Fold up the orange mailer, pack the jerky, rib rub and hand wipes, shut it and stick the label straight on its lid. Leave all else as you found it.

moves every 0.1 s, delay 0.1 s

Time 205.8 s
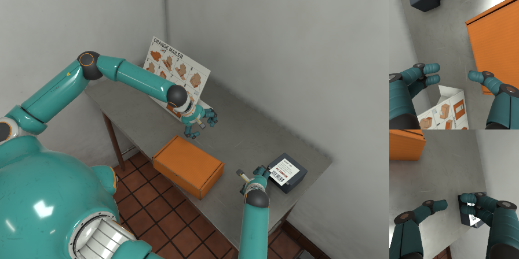C548 R565716384526561575559429538022t500480629i512519630m488519630e527678269 L518691425542588520423547457048t500533629i512468631m488468631e422627433

R531500503504507477500 L503497505e503496495
R526500502503506481500
R520500501502504486500
R511500500501502492500
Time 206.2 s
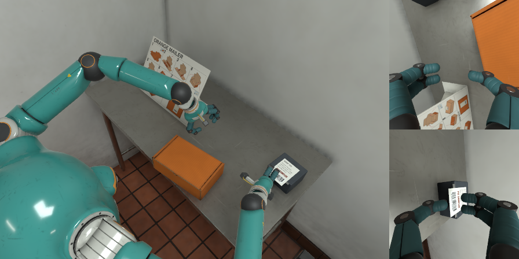C548 R577715385547547575539413530022t500480629i512519630m488519630e525687271 L519690426542588522422547458048t500533629i512468631m488468631e422626432

R504501500 L500501500
hold
hold
L500501500
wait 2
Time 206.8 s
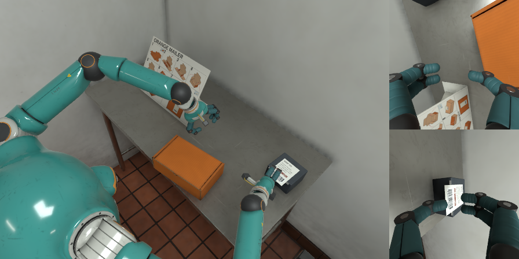C548 R578715385548545575537412530022t500480629i512519630m488519630e525688271 L519690426542588522422547458048t500533629i512468631m488468631e422626432

L500501500
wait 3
R501506500
R503513500501500500500
R505520501
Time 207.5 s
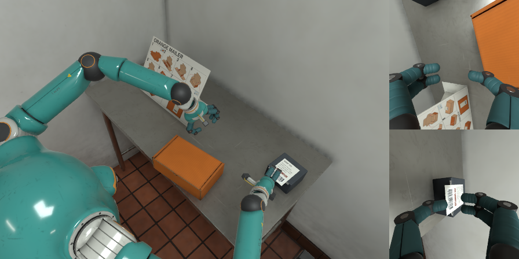C548 R578717386548545575537412529022t500480629i512519630m488519630e525690271 L519690426542588522422547458048t500533629i512468631m488468631e422626432

R507522502
R510516505
R512508508
R513503511 L499500500
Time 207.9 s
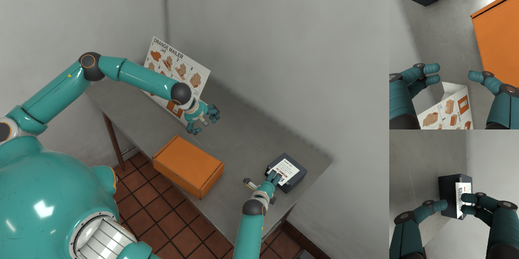C548 R582724387548545575537412529022t500480629i512519630m488519630e525694275 L519690426542588522422547458048t500533629i512468631m488468631e422626432

R513502510
R508501506 L500500500
R502500502
hold
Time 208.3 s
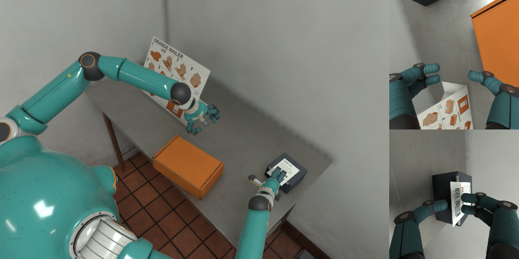C548 R586725391548545575537412529022t500480629i512519630m488519630e526694279 L519690426542588522422547458048t500533629i512468631m488468631e422626432

hold
Rt500504500i500496500m500496500
Rt500505500i500495500
Rm500495500
Rt500503500i500495500m500495500
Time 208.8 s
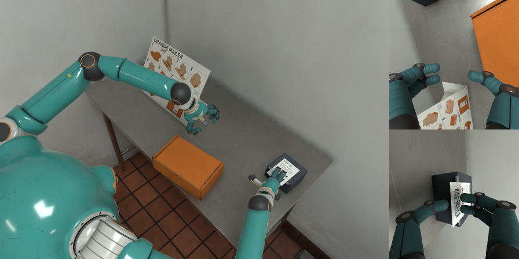C548 R586725391548545575537412529015t500484629i512516630m488516630e526694279 L519690426542588522422547458048t500533629i512468631m488468631e422626432

Rt500503500i500495500m500495500
Ri500495500m500495500
Rt500503500i500495500m500495500
Rt500504500i500495500m500500501
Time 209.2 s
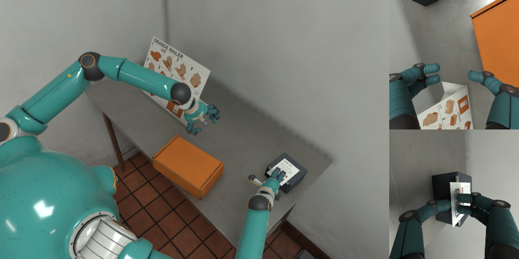C548 R586725391548545575537412529007t500487629i512511630m488511630e526694279 L519690426542588522422547458048t500533629i512468631m488468631e422626432

Rt500504500i500495500m500501500
Rt500504500i500495500
Rt500501498i500499499m500496498
Rt500503496i500496497m500494497
Rt500506495i500494496m500493497
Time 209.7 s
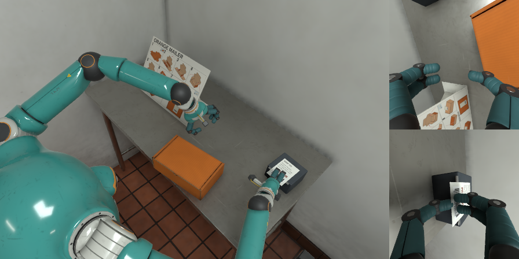C548 R586725390548545575537412529003t500489630i512508631m488511630e526694279 L518690426542588522422547458048t500533629i512468631m488468631e422626432

hold
hold
Rm500494498
hold
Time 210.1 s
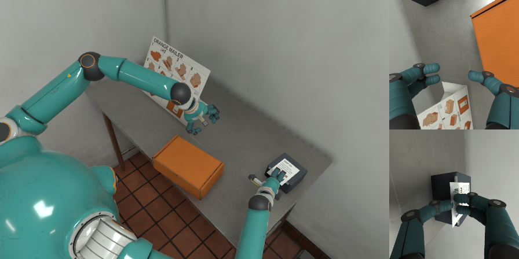C548 R586724391549544575536411529001t500490629i512507630m488510630e526694279 L518690426542588522422547458048t500533629i512468631m488468631e422626432

R500501500
R500494500500499501500
R500485500i500494497
R500478499i500493497m500494498
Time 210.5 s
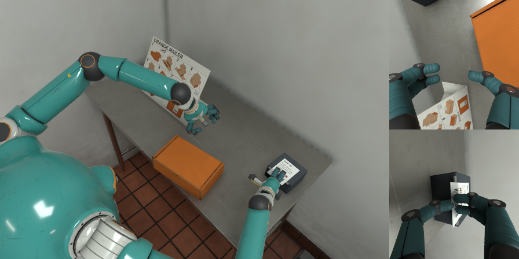C548 R587723391548544576537412529000t500492628i512506630m488507630e527691279 L519691426542588522422547458048t500533629i512468631m488468631e422627432

R499472499t500505498
R499466499
R499463500500499500500
R493466502i500494497m500495498
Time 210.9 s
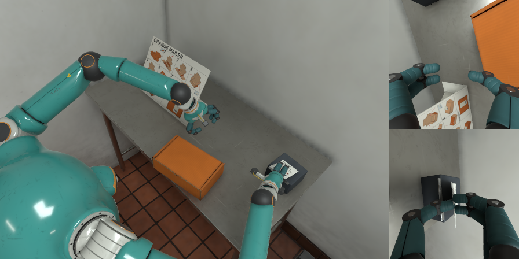C548 R586710390548545576537412529000t500492628i512505630m488506630e529683277 L518690426542588522422547458048t500533629i512468631m488468631e422626432

R483473503500498500500
R469483504500497500500
R458493505500497500500
R453499506500496500500
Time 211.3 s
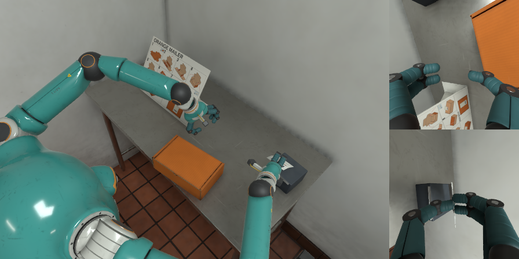C548 R576700392545545577536412530000t500492628i512505630m488506630e529680274 L519690426542588522422547458048t500533629i512468631m488468631e422626432

R451500506500496500500
R450500506500496500500e497507498
R453500506500496500500
R462500505500496500500
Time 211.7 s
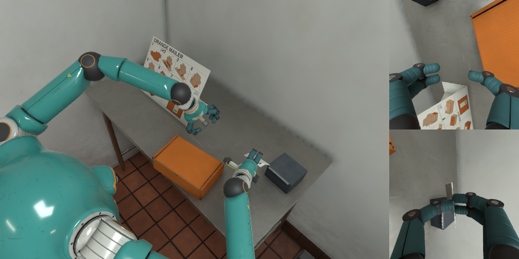C548 R554700394541545580534412532000t500492629i512505630m488506630e528684273 L519690426542588522422547458048t500533629i512468631m488468631e422626432

R475501503
R487500502
R496500501500499500500
hold
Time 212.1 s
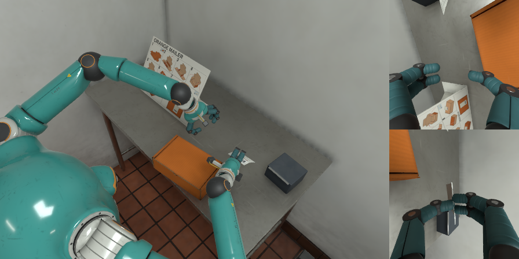C548 R545700395538545581533412533000t500492629i512505630m488506630e527686274 L519690426542588522422547458048t500533629i512468631m488468631e422626432

hold
hold
R500500503 L499500502 B500499499
R498500506500499500500 L497500506500499500500 B499498497
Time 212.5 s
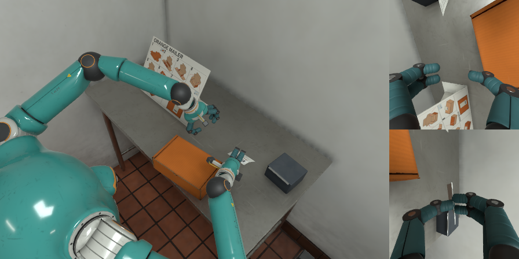C548 R545700395538545581532412533000t500492629i512505630m488506630e527686274 L519690426542588522422547458048t500533629i512468631m488468631e422626432

R496500509 L495501509 B498496495
R494501513500499500500 L492501511500499500500 B497495493
R493500516500498500500 L491500514500498500500 B496493490
R492500519500497500500t500506498i500493496m500495497 L490499517500497500500 B495492488
